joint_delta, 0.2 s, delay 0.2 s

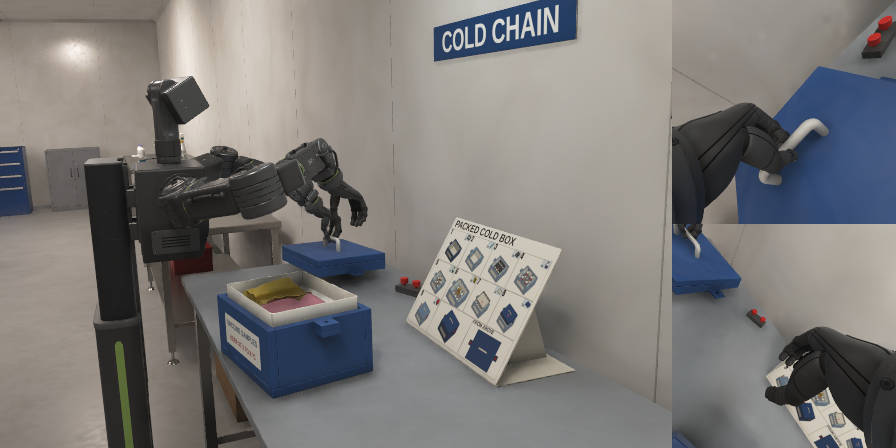R joints 115 70 -99 128 83 -67 40, 457 -213 272, 0 0 -100, 93 36 0, 40, tips 12 13 104, 17 65 105, 4 66 105, -10 66 102, -23 68 91. L joints 106 59 -120 106 60 -49 62, 567 279 127, 0 0 -100, -100 -1 0, 3, tips 14 -29 104, 18 -45 106, 5 -44 105, -10 -45 102, -23 -41 92. Torso joints 717. Base. Camera -21 -1698 563, 29 94 -18, 95 -30 -4

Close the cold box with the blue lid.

R500501500501500500500501t500500500i500500500m500500500r500500500l500500500 L502500501501503497498497t500469483i498521490m499508496r500502499l501501500 B500500500
